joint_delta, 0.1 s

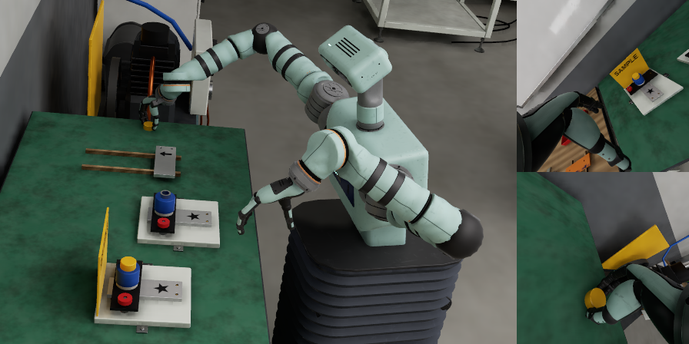R joints 108 92 -119 93 -133 68 -102, 535 -544 16, 0 0 -100, 50 -87 0, 33, tips 13 16 105, 18 62 106, 3 62 105. L joints 106 115 -62 113 131 -95 57, 437 398 292, 0 0 -100, -100 0 0, 81, tips 13 10 103, 18 -89 104, 3 -90 105. Torso joints 172. Base. Camera 844 1564 1121, -27 -82 -50, -96 23 13

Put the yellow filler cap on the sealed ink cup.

R500500500500500500500479t501515496i499491498m500494499 B500500500
